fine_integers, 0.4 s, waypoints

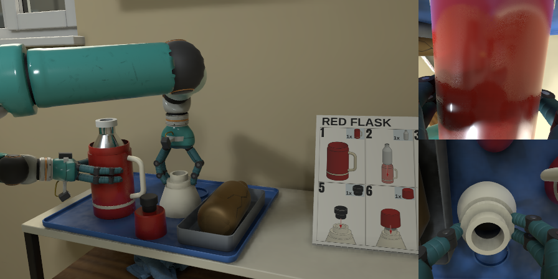R 519 -325 92, 0 2 -100, -10 100 2, 58, tips 0 -40 145, 12 36 146, -12 36 146. L 451 -162 126, 72 -68 -14, 69 73 1, 104, tips 0 61 146, 12 -61 147, -12 -60 147. Base. Camera -357 -781 431, 90 38 -23, 38 -92 -3
51923,-32508,9215,-1530,31355,262,5828,0,-3975,14484,1152,3573,14633,-1151,3552,14622,45141,-16208,12564,6527,16118,-5518,10368,0,6068,14559,1152,-6063,14660,-1152,-5959,14688,0,0,0

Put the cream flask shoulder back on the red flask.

51876,-32515,13350,-2629,31305,253,4346,0,-167,13179,1151,277,13645,-1152,347,13720,45162,-16196,12481,6533,16114,-5505,8876,0,1742,14226,1151,-2549,14589,-1151,-2370,14597,-10,-11,1
